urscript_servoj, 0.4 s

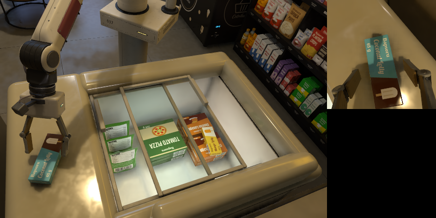R joints -9 66 50 9 38 -18, 822 153 821, 42 16 -89, 36 -93 0, 93. Camera 1054 555 1486, -63 -18 -76, -40 91 12
servoj([-0.1557, 1.1523, 0.8696, 0.1552, 0.6712, -0.3162])
rq_move(90)

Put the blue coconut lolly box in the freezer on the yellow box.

servoj([-0.1573, 1.2077, 0.8301, 0.1581, 0.6516, -0.3185])
